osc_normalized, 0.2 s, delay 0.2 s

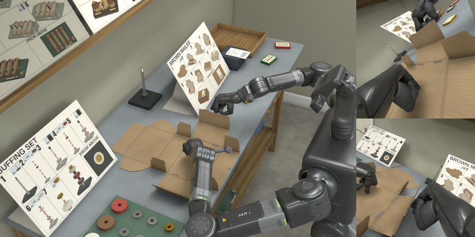R 536 -149 82, 23 37 -90, 93 18 31, 0, tips 21 44 80, 17 48 124, 6 44 75, -10 41 66, -22 38 60. L 528 40 14, 20 -20 -96, -67 69 -28, 0, tips 21 -44 80, 17 -47 124, 6 -43 74, -10 -40 66, -22 -38 60. Base. Camera -55 1043 1177, 43 -64 -64, -85 -52 -4

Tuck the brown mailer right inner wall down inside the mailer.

[-0.083, 0.009, 0.119, -0.100, -0.026, 0.182, 1.00, 0.000, 0.000, 0.000, 0.000, 0.000, 0.000, 0.000, 0.000, 0.000, 0.000, 0.000, 0.000, 0.000, 0.000, 0.000, 0.000, 0.000, 0.000, 0.000, 0.000, 0.000, 0.99, 0.000, 0.000, 0.000, -0.001, -0.006, 0.002, 0.000, 0.000, 0.000, 0.000, 0.000, 0.000, 0.000, 0.000, 0.000, 0.000, 0.000, 0.000]
